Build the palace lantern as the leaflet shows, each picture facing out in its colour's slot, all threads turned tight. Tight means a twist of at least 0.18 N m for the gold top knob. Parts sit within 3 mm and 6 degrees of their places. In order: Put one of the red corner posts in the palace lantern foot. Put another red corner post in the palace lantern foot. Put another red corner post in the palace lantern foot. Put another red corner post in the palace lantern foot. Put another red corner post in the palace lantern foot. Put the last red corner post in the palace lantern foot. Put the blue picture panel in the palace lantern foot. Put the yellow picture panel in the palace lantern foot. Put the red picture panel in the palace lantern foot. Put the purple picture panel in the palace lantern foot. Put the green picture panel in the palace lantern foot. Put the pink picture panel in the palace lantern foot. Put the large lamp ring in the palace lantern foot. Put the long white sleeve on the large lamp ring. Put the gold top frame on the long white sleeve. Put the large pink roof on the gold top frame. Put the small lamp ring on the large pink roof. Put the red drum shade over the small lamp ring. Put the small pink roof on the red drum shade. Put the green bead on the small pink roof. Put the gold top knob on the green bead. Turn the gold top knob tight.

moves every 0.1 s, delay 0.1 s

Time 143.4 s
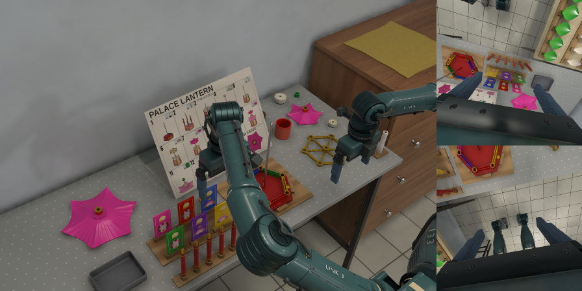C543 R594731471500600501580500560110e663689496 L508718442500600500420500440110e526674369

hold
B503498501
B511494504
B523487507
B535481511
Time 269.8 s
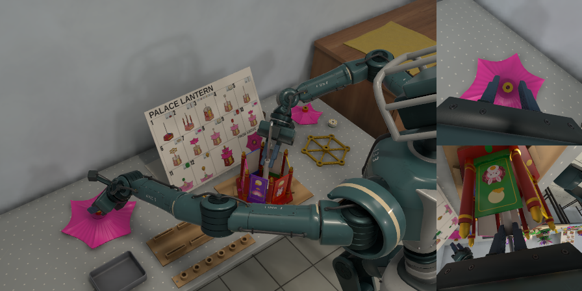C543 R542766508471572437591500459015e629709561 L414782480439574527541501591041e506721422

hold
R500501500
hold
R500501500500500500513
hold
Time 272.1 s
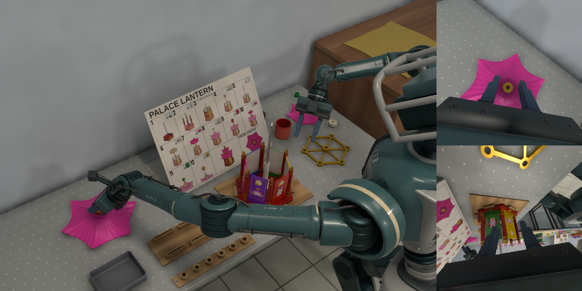C543 R578767541471573438591501458044e667710570 L414782480439574527541501591041e506721422

R542532532e527509497
R539529530
R531524524
R521520516
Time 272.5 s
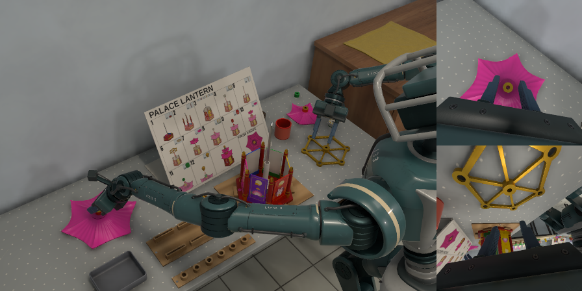C543 R596780554471573438591500458044e679714568 L414782480439574527541501591041e506720422

R510516508
R503512503
R500508501501500500500
R500506500
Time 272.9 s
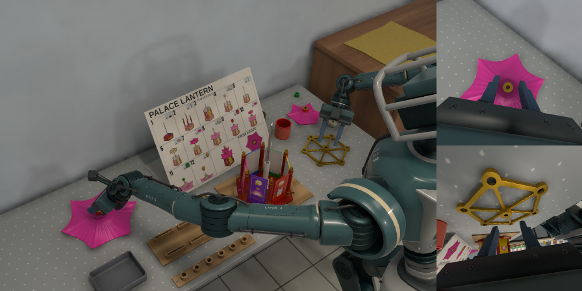C543 R602787559471573438591500458044e682717568 L414782480439574527541501591041e506720422

hold
hold
hold
hold
hold
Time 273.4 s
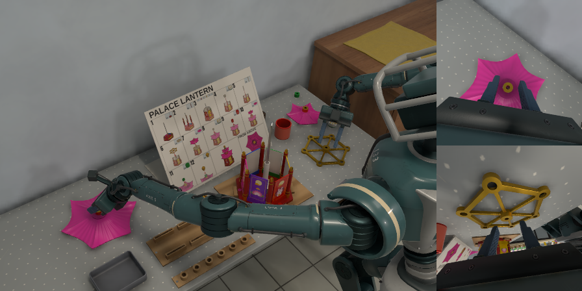C543 R602789559471574439591500458044e682718568 L414782480439574527541501591041e506720422

R499505500500499500500
R499510500
R499513500
R499512500
R500508500
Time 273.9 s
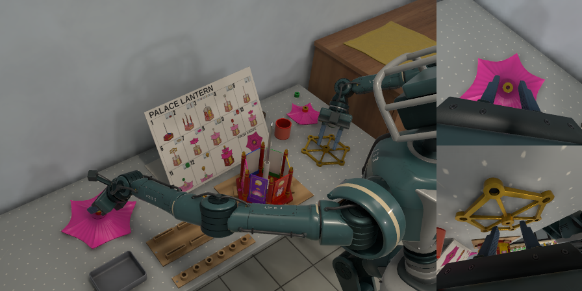C543 R602792559472574438591500459044e680719568 L414782480439574527541501591041e506720422

hold
hold
R500500500500500500460
R500500500500500500460
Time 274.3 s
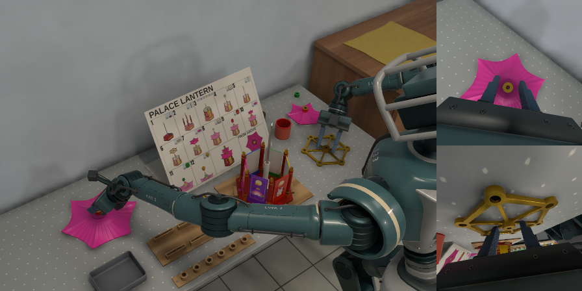C543 R602794559472574438591500459044e679720568 L414782480439574527541501591041e506720422

R500500500500500500462
hold
hold
hold
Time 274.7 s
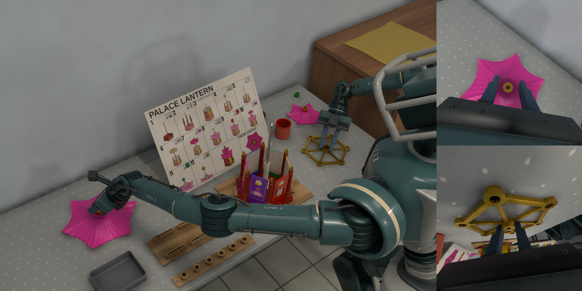C543 R602794559472574438591500459025e679720568 L414782480439574527541501591041e506720422

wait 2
R500493500
R500484500
R499470500500498500500e504487500
R499459499500496500500e502482501
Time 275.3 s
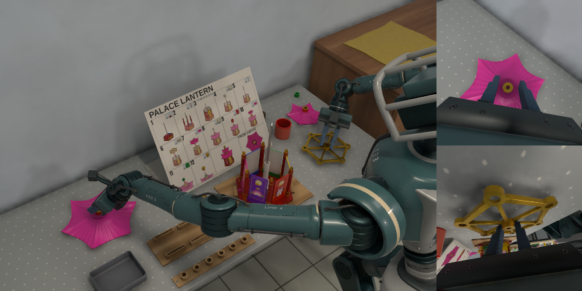C543 R602790559472574439591500459025e680719568 L414782480439574527541501591041e506720422

R496448496499493500500
R494441493499490500500
R489436489500487500500
R485437485500485500500e477478503
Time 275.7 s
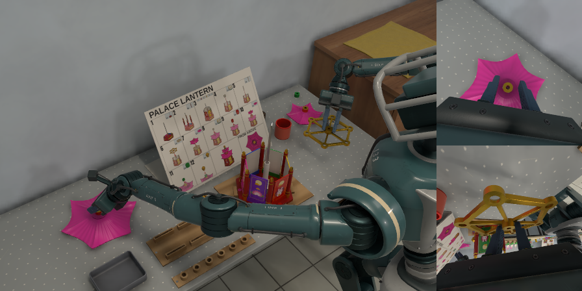C543 R600767557479573436595501470025e681712568 L414782480439574527541501591041e506720422

R480440481500484500500e470475502
R476443478500484500500e463476501
R472448474499485499500e457479499
R468451472499486500500e453479496
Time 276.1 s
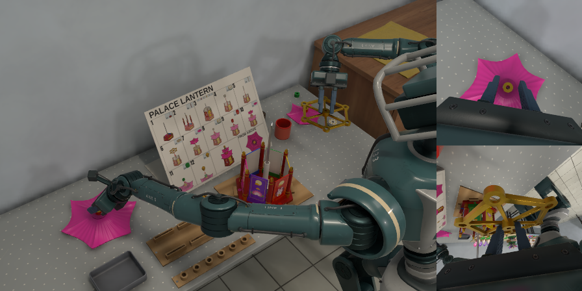C543 R591742549494574433600500492025e669702569 L414782480439574527541501591041e506720422

R464456469500488500500e451478491
R461458466500490500500e449479487
R458464464500493500500e450481483
R455469462e452483480
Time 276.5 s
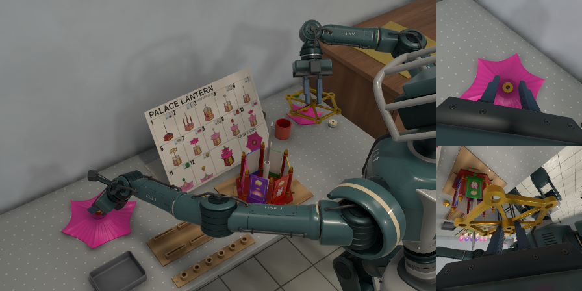C543 R576724535506574433600499509025e649693566 L414782480439574527541501591041e506720423

R453474460e452485476
R453479460
R455486462
R458492465
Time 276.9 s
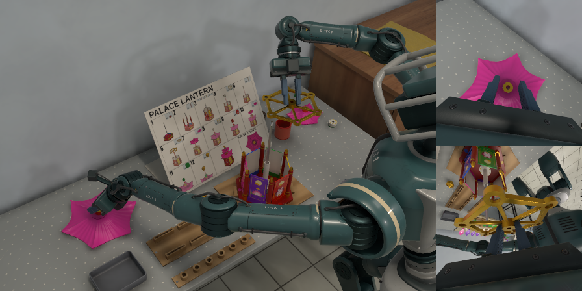C543 R556714519508574433599499510025e628686556 L414782480439574527541501591041e506720423

R467499472
R477506480
R489510491
R496511497
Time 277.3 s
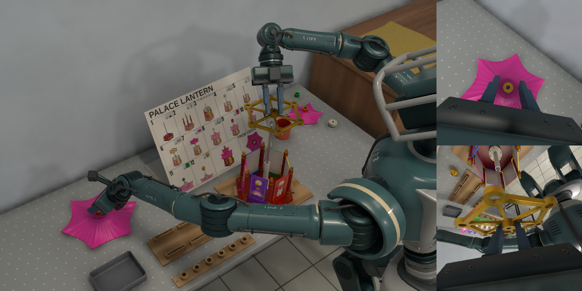C543 R544714508507574433599500510025e614687545 L414782480439574527541501591041e506720423

R500509500
R500506501
R500503501
hold
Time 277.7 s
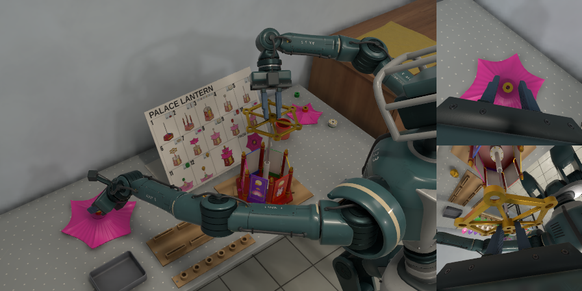C543 R543717508507574433600500510025e613689546 L414782480439574527541501591041e506720423

hold
R501503500
R501506500e503500502
R501508500e502500502
R500507500
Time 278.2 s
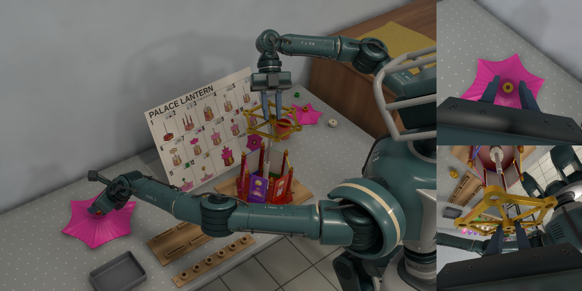C543 R544718508507574433600500510025e614689546 L414782480439574527541501591041e506720423

R500505500
hold
hold
hold
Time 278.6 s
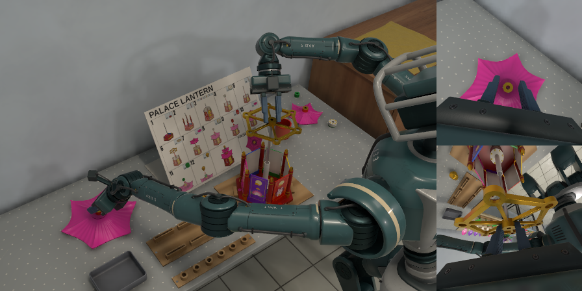C543 R544721508507574433600500510025e614690547 L414782480439574527541501591041e506720423

R500506500
R500513500
R500525500
R500534500
R500541500
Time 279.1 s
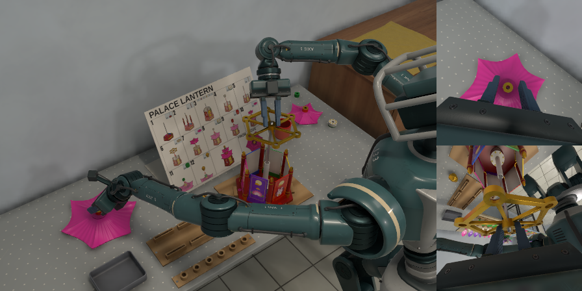C543 R543726508507574433600500510025e614692548 L414782480439574527541501591041e506720423

R500544500
R500544500e500518504
R500542500
R500533500
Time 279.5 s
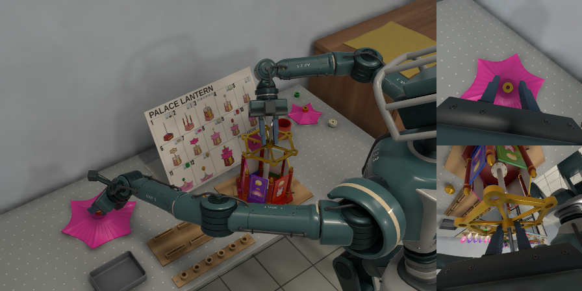C543 R543744508507574433599500510025e614701550 L414782480439574527541501591041e506720423

R500525500
R500519500
R500515500
R500512500
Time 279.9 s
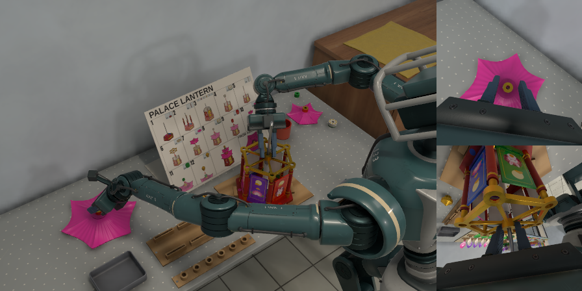C543 R543756508507574433600500510025e614706551 L414782480439574527541501591041e506720423

R500510500
R500506500
hold
hold
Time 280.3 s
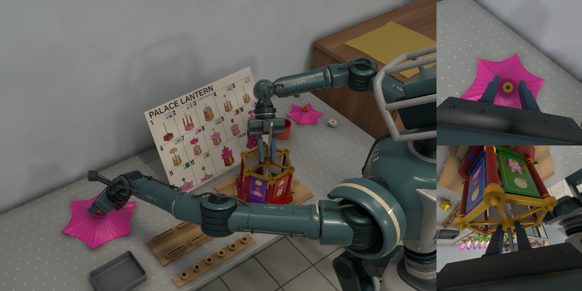C543 R543760508507574433599500510025e613709551 L414782480439574527541501591041e506720422

R500501500500500500513
hold
hold
hold
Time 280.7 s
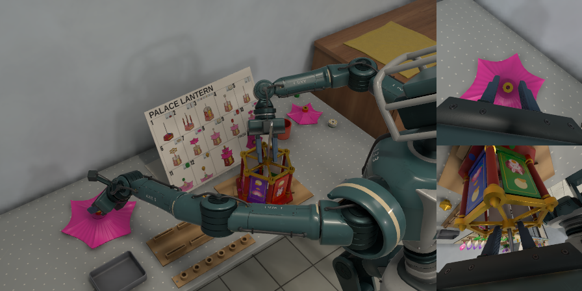C543 R543760508507574433599500510038e613709551 L414782480439574527541501591041e506720423

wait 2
R500495505 L500506501501500500500
R499489511 L501512501
R497481518 L501515500
R499478522500500500512 L500513500500500500460
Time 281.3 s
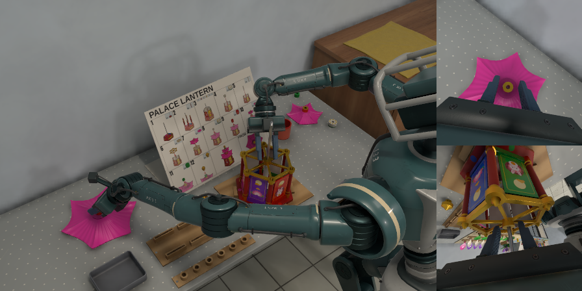C543 R543758510507574433600500510038e614708551 L414785481439574528541500591041e506722423

R506479529 L500509500
R515486535501500500500e513489510
R527497542502500500500 L500500500
R537507546503500500500
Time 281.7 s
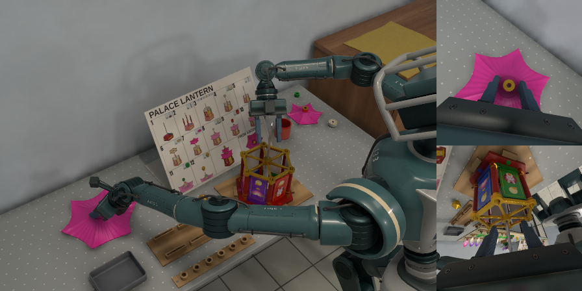C543 R546750522506574433600500510050e617704553 L414788481439574528541500591037e506724424

R543515548504500500500
R546519547504499500500
R546522546504499500500e540503518
R546524546504500500500e539504515
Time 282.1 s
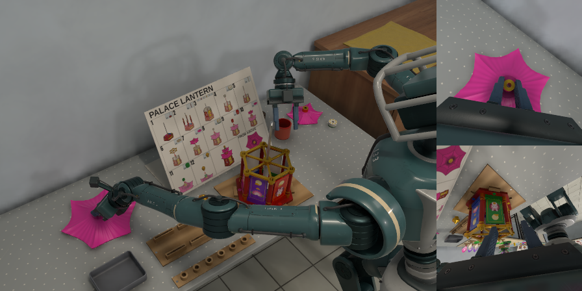C543 R563755541506578437600500510050e633705563 L414788481439574528541500591022e506724424

R545524545505500500500e537505512
R546525545505500500500e534507510
R545524545505500500500e533506507
R544524545505500500500e529507505
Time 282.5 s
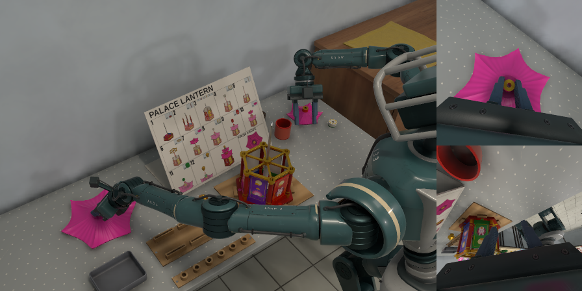C543 R582765560506581442600500510050e649707568 L414788481439574528541500591022e506724424

R544524546504500500500e523509504
R543525546504499501500e521509502
R541525543504499501500e515510502
R538523540503500500500e510510501
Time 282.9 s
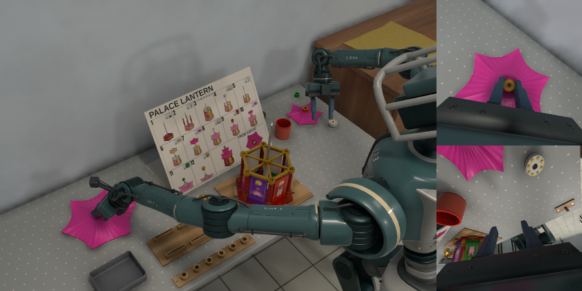C543 R601775579505585447600500510050e659710570 L414788481439574528541500591022e506724424

R530521532502500499500
R521519522502500500500
R510517511
R504514504
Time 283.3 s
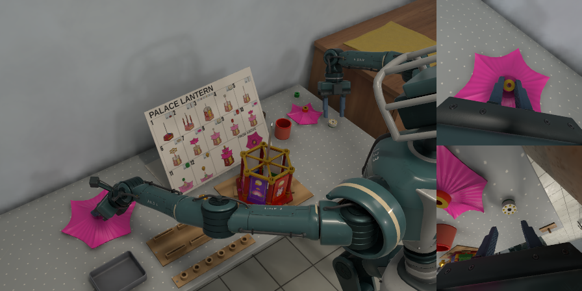C543 R614784593505586450599500510050e662715570 L414788481439574528541500591022e506724424

R500509500
R500506500
hold
R499501500
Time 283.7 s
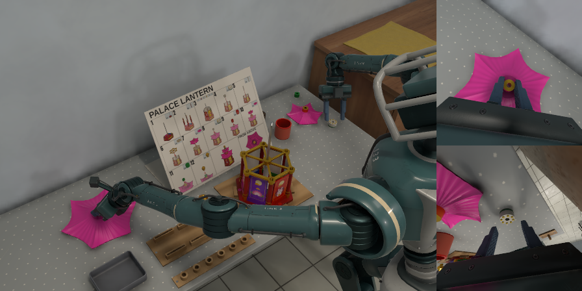C543 R615789594505586450599500510050e661717570 L414788481439574528541500591022e506724424

hold
hold
L500493500
L501485500
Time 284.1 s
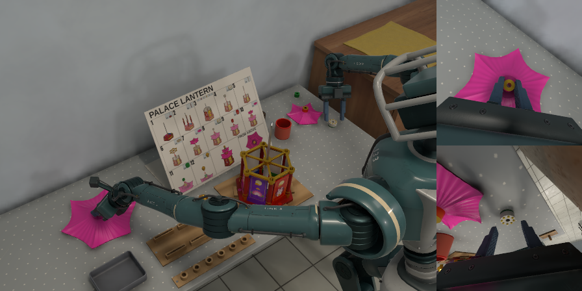C543 R615789594505587450599500510050e661717570 L414788481439574528541500591022e506724424

L503472500
L508463501
L519454503
L530451505
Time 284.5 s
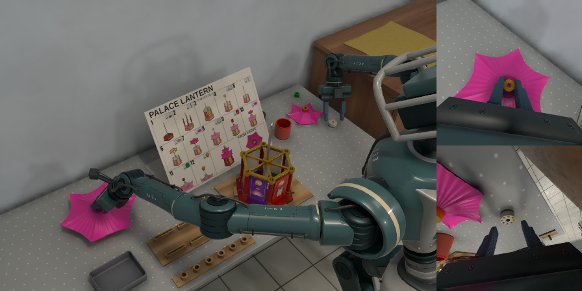C543 R615789594505587450599500510050e661717570 L415778481439574528541500591022e505718419

L539451507500499499500
L544454508e503472475
L548456509500499500500e504475479
L550458509500499500500e505479482
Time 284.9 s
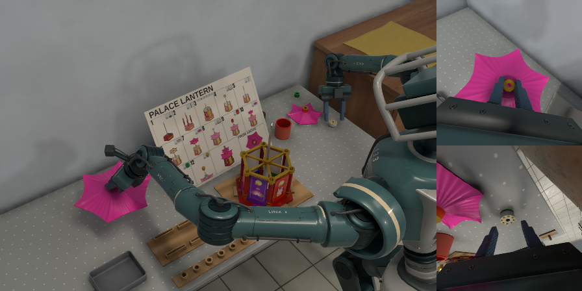C543 R615789594505587450599500510050e661717570 L430758483439574527540500592022e505705406

L551461510500499499500e505482487
L553462511500499499500
L554464512500498499500
L554465512
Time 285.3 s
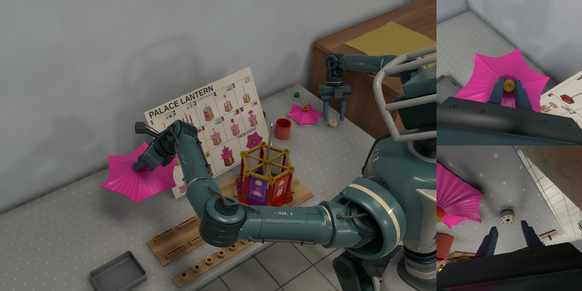C543 R615789594505587450599500510050e661717570 L451741487438574527539499592022e507697400

L555466512500499500500
L555467513500499500500
L556468514500498499500e506475517
L557470515
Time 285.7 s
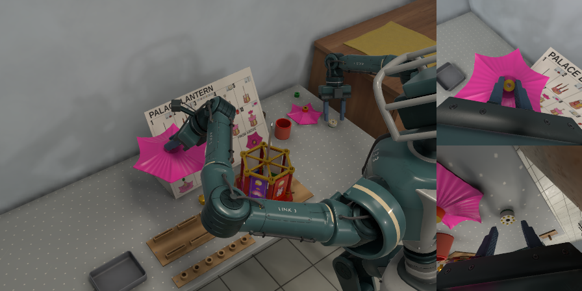C543 R615789594505587450599500510050e661717570 L474726492437573526537499593022e509690402

L558472515499499499500
L559474516499499500500
L560475517
L560478518500499499500e517472535
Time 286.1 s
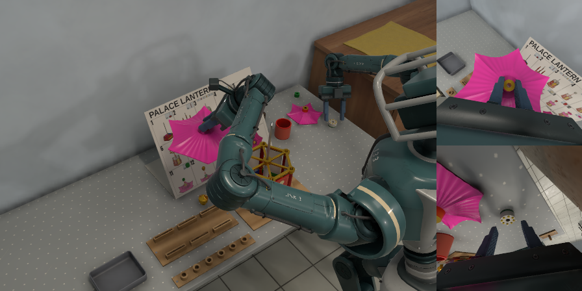C543 R615789594505587450599500510050e661717570 L498714498437574524535499594022e512680412

L561482519500499499500
L561486518
L559493517500499500500e525479538
L552498515e529476531
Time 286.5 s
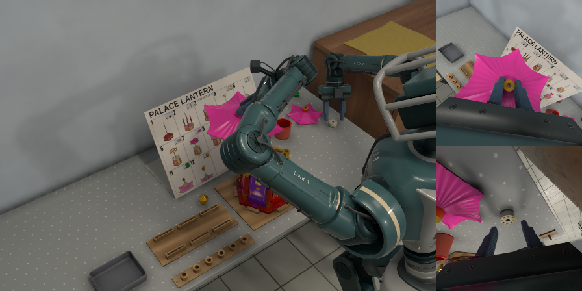C543 R615789594505587450599500510050e661717570 L523706505437574523533499594022e520669427

L540504512e525481523
L526508508500500499500e515491516
L513511504
L505511501
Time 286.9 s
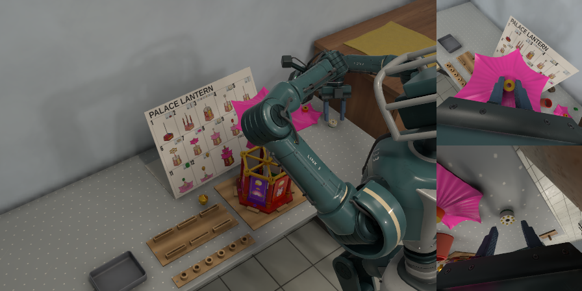C543 R615789594505587450599500510050e661717570 L541707510437574522532499595022e530662437

L501509500
L500506500
hold
hold
